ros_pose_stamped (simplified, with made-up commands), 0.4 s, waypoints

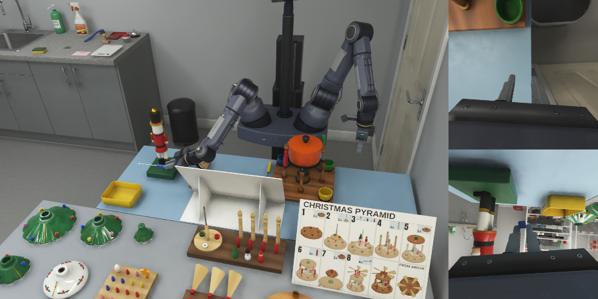R 536 -457 874, -7 -88 -46, 99 0 -16, 11. L 272 380 892, 0 0 -100, -99 14 0, 30. Base. Camera 1764 208 1902, -78 -25 -58, -26 96 -6
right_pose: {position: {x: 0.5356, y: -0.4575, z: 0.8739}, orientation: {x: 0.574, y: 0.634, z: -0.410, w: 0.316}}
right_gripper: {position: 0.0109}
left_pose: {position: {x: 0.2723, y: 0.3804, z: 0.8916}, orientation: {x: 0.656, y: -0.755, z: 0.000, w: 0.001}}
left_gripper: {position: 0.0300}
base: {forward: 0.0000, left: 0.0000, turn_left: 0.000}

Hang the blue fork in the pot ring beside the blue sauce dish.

right_pose: {position: {x: 0.5198, y: -0.3264, z: 0.9493}, orientation: {x: 0.623, y: 0.630, z: -0.379, w: 0.266}}
right_gripper: {position: 0.0003}
left_pose: {position: {x: 0.2723, y: 0.3808, z: 0.8917}, orientation: {x: 0.656, y: -0.755, z: 0.000, w: 0.001}}
